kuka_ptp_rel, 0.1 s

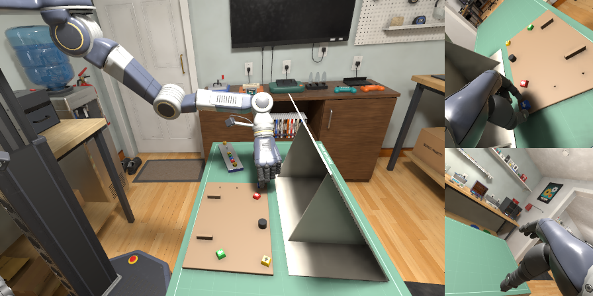R joints 59 96 -135 128 -23 -74 127, 485 -236 250, 64 -5 -77, 76 -5 64, 96, tips 15 -12 123, 21 106 124, 4 106 125, -13 107 122, -28 104 102. L joints 32 48 -25 38 56 -80 -87, 579 302 32, -1 0 -100, -43 90 1, 11, tips 15 -28 124, 15 -65 125, 6 -44 75, -10 -40 66, -21 -39 59. Torso joints 690. Base. Camera 734 -234 471, -40 77 -49, 90 43 -7

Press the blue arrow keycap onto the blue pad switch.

L: PTP_REL {A1 -0.18, A2 0.21, A3 0.10, A4 -0.98, A5 0.12, A6 0.44, A7 -0.60}
L: GRIP(11.5)
